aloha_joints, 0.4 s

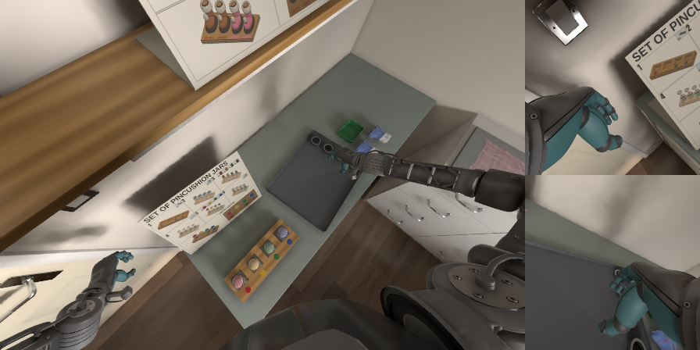R joints 32 83 -77 102 27 -17 60, 428 -461 116, 0 0 -100, 100 8 0, 66, tips 15 7 124, 24 87 126, 6 88 126, -10 40 66. L joints -23 117 -41 138 -12 -45 134, 296 428 209, 0 2 -100, -96 -28 -1, 29, tips 15 -25 124, 24 -69 125, 6 -69 126, -10 -40 66. Torso joints 614. Base. Head -19 69. Camera 213 -18 872, 34 -12 -93, -33 -94 0
[-0.398, 2.050, -0.715, 2.409, -0.215, -0.778, 2.337, 0.30, 0.015, -0.025, 0.124, 0.024, -0.069, 0.125, 0.006, -0.069, 0.126, -0.010, -0.040, 0.066, 0.562, 1.453, -1.352, 1.778, 0.463, -0.304, 1.041, 0.69, 0.015, 0.007, 0.124, 0.024, 0.087, 0.126, 0.006, 0.088, 0.126, -0.010, 0.040, 0.066, 0.614, 0.000, 0.000, 0.000, -0.335, 1.199]

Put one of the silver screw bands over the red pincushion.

[-0.396, 2.054, -0.717, 2.410, -0.215, -0.777, 2.339, 0.31, 0.015, -0.025, 0.124, 0.023, -0.069, 0.126, 0.006, -0.069, 0.126, -0.010, -0.040, 0.066, 0.746, 1.347, -1.488, 1.459, 0.778, -0.251, 0.864, 0.69, 0.015, 0.006, 0.124, 0.024, 0.087, 0.126, 0.006, 0.088, 0.126, -0.010, 0.040, 0.066, 0.613, 0.000, 0.000, 0.000, -0.334, 1.199]
